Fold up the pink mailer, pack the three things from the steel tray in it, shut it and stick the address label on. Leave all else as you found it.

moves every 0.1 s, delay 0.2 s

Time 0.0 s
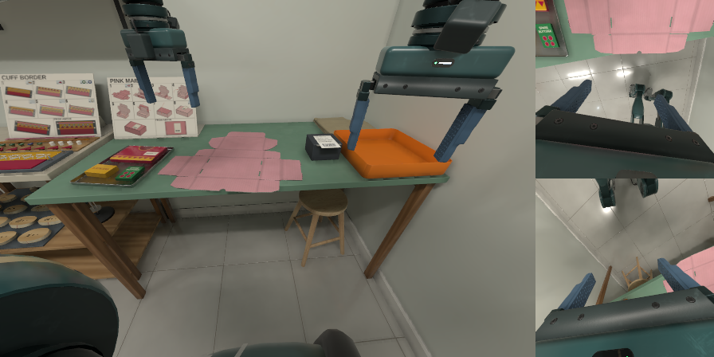C536 R551529312500600500405500530110e601488257 L450523359500600500595500470110e414488295 E518536

hold
R500498500 L500498500
R500491500e500491500 L500491500e500491500
R500483500e500482500 L500483500e500482500
R500476500e500477500 L500476500e501477500
R500473500e499477500 L500473500e502477500
R500474500e499478500 L500474500e502478500
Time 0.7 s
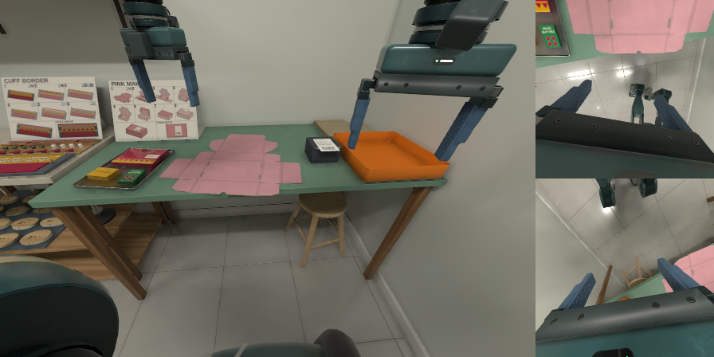C536 R552528312501600500405500530110e601487257 L450523359500600500595500470110e414488295 E518536

R500479500e500479500 L500479500e500479500
R500481500e500479500 L500481500e499479500
R500480500e500479500 L500480500e500479500
R500482500e501480500 L500482500e499480500
R500488500e502483500 L500488500e497484500
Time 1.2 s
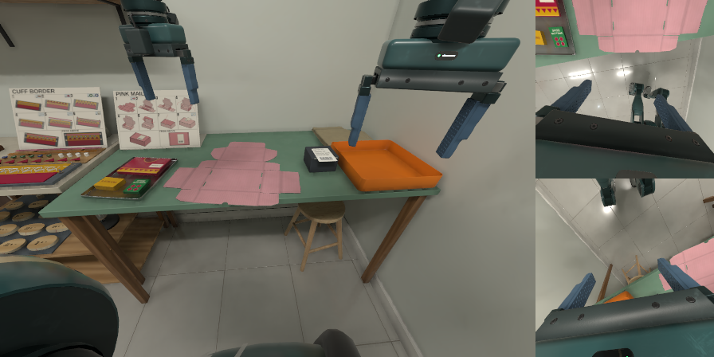C536 R551527312500600500405500530110e600488257 L450522359500600500595500470110e414488295 E518536

hold
hold
hold
hold
hold
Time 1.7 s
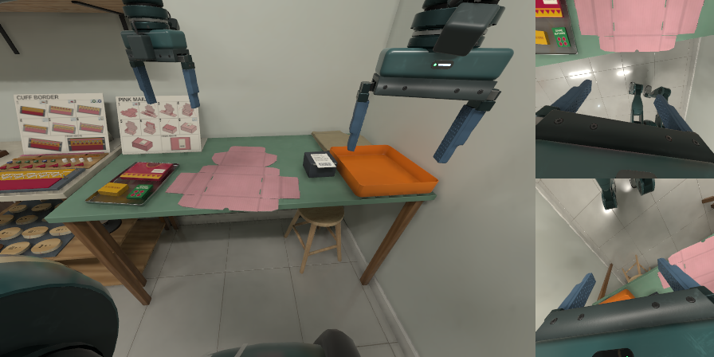C536 R552529312500600500405500530110e601487257 L450524359500600500595500470110e414488295 E518536

B502501503
B510504512
B522508526
B533513540
B543518553
B552523564
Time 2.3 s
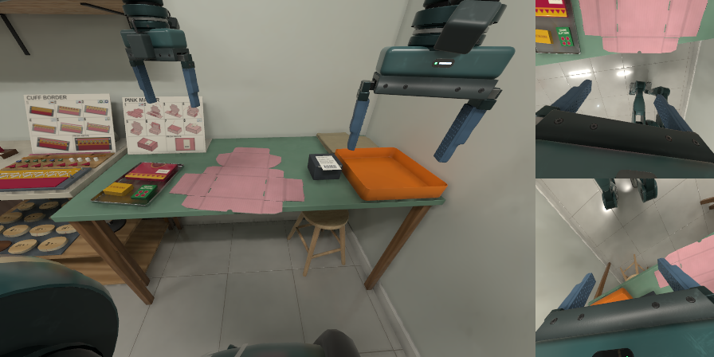C536 R551529312500600501405500530110e600488261 L450523359499600500595501470110e412488296 E518536

B557526570
B559527573
B558526573
B556525571
B552523565
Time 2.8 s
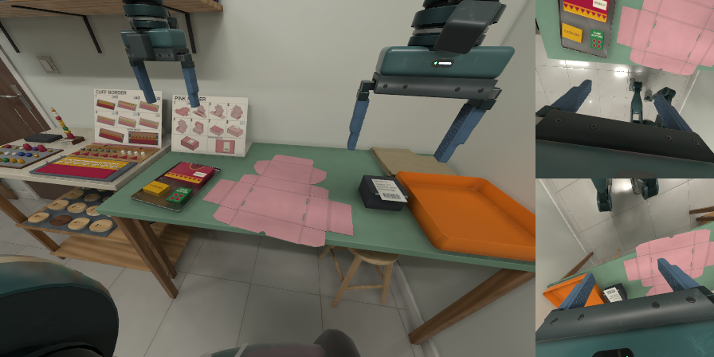C536 R551529312500600500405500530110e600487263 L450524359500600500595500470110e411488296 E518536

B545519555
B535515544
B524510531
B512505516
hold
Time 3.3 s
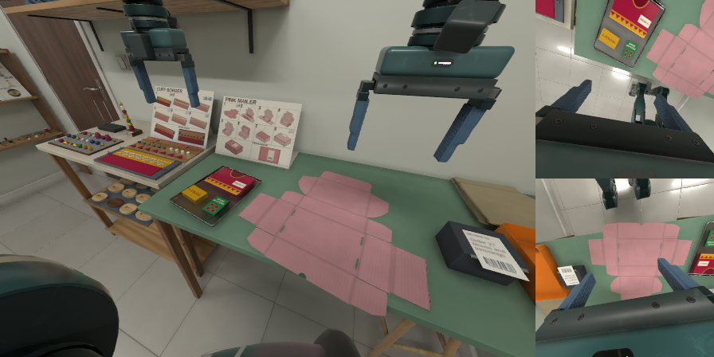C536 R551529312501600500405501530110e600487259 L450524359500600500595500470110e413488295 E518536

hold
hold
hold
hold
hold
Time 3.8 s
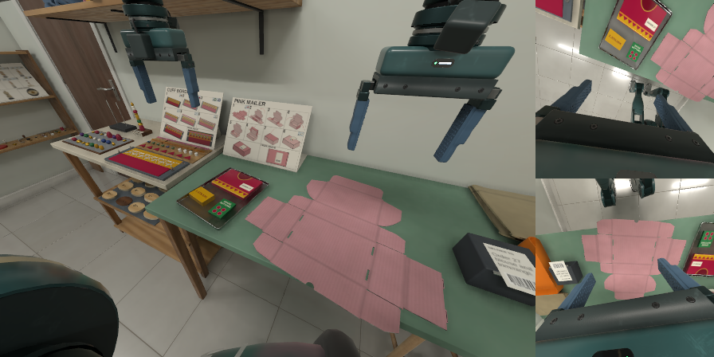C536 R551529312500600500405500530110e601487257 L450523359500600500595500470110e414488295 E518536

hold
E491507
E472523
E452538
E448542
E462530
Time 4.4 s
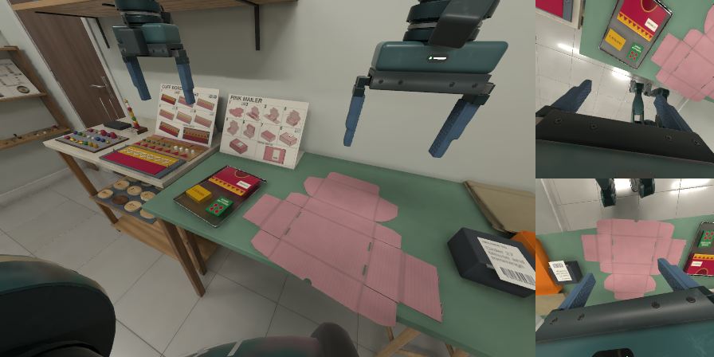C538 R546528316500600500403500525110e599486263 L443522356500600500597500476110e410487290 E515538

hold
hold
hold
hold
hold
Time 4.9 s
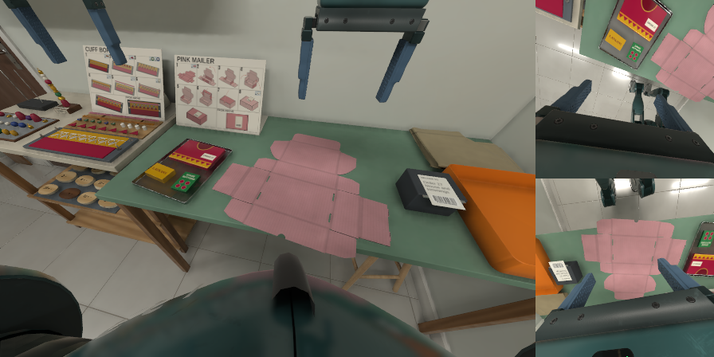C546 R532525323500600500400500509110e592484280 L423520346500600500600500492110e401484276 E505546

hold
R507510502502501507494 L476507505507502514494
R513519504503503514488 L452512509515503528487
R517523505504505517500 L442510510519506533500
R516521504504505516493 L440505511519510532490
R515520502505506515500 L441501511518514531500
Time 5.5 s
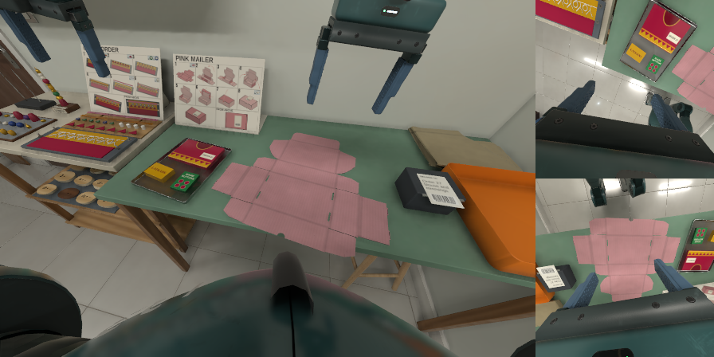C546 R536532325484599504402484512098e604490278 L407523349469593518594533490097e396484269 E505546

R514519501504507514494 L447497511517517530493
R515519500504509514500 L458496511516522529500
R514518499504509513494e527520477 L471497511515525527492
R513516498503510511500e524519477 L485500511513528524500
R512515498503510509493e520519479 L498502511511529521492
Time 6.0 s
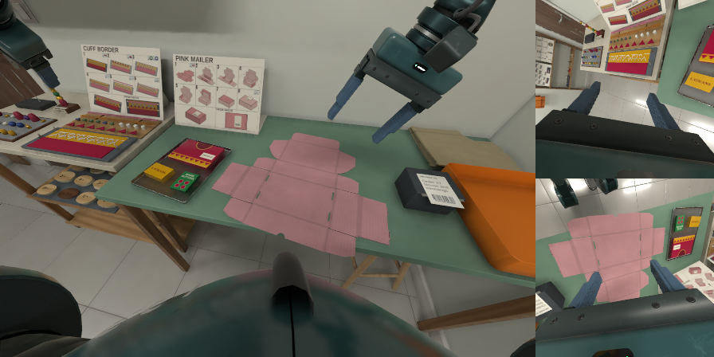C546 R545543325459590517413456524079e622503268 L381522355442553563553582480074e382496254 E505546

R510513498502509508500e516516482 L509504510509526518500
R509511498501508506500 L517505509508524515500e486543487
R508510498501508505494 L522505508507523513493e496511482
R509512498501509506500 L530507506508526514500e501493478
R511513497501511506494 L540510504508530516493
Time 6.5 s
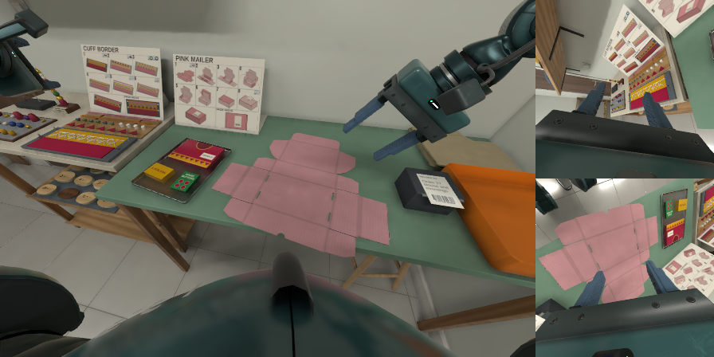C546 R550549324452583527425445536066e630511258 L387524359467527590515596477058e372518244 E505546

R511514496500512506500 L550514503509533517500
R510514496499512506494 L556516501509533517494
R509514497498512505500 L563517498509533517500
R509514497498512505494 L566516494510533518494
R508514497498512504500 L566517491511532518500
